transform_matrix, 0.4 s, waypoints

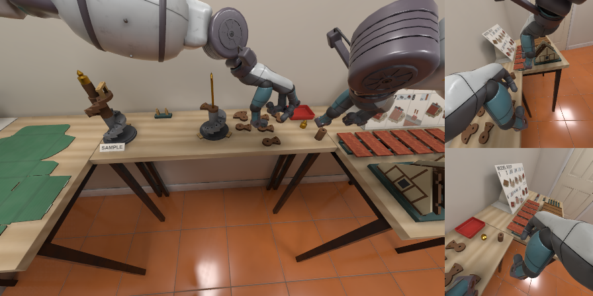R 578 -341 163, 31 6 -95, 12 -99 -2, 27, tips 24 25 133, 25 91 135, 9 55 93. L 601 -176 154, -26 -13 -96, -31 95 -4, 27, tips 24 -26 134, 25 -91 135, 9 -54 93. Base. Camera 256 -5 433, 68 -4 -73, -6 -100 0
right matrix: 0.944 0.120 0.309 0.578 0.107 -0.993 0.057 -0.341 0.313 -0.021 -0.950 0.163; gripper: 0.027; thumb: 0.024 0.025 0.133; index: 0.025 0.091 0.135; middle: 0.009 0.055 0.093
left matrix: -0.913 -0.312 -0.262 0.601 -0.288 0.949 -0.128 -0.176 0.288 -0.042 -0.957 0.154; gripper: 0.027; thumb: 0.024 -0.026 0.134; index: 0.025 -0.091 0.135; middle: 0.009 -0.054 0.093
base: 0.000 0.000 0.000

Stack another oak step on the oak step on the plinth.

right matrix: 0.943 0.120 0.309 0.577 0.107 -0.993 0.057 -0.342 0.314 -0.020 -0.949 0.162; gripper: 0.028; middle: 0.009 0.055 0.092
left matrix: -0.786 -0.583 -0.206 0.600 -0.552 0.812 -0.192 -0.191 0.280 -0.037 -0.959 0.139; gripper: 0.026; thumb: 0.024 -0.025 0.134; index: 0.025 -0.090 0.135; middle: 0.009 -0.054 0.092
